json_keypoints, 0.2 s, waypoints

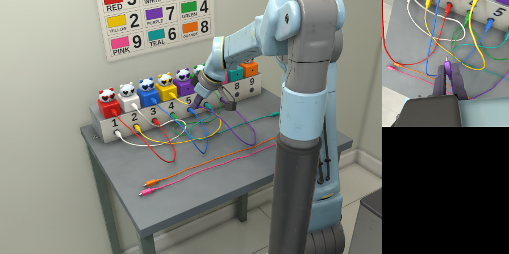R 525 12 144, 42 28 -86, 55 -84 0, 11. Base. Camera -337 468 666, 76 -39 -52, -48 -88 -5
{"arm": {"points": [474.4, -21.6, 248.2, 516.2, 24.5, 144.5, 533.0, -1.3, 144.4]}, "base": [0.0, 0.0, 0.000]}

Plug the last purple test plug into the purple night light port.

{"arm": {"points": [506.1, -32.5, 256.0, 559.2, -2.0, 152.3, 566.2, -20.8, 152.3]}}
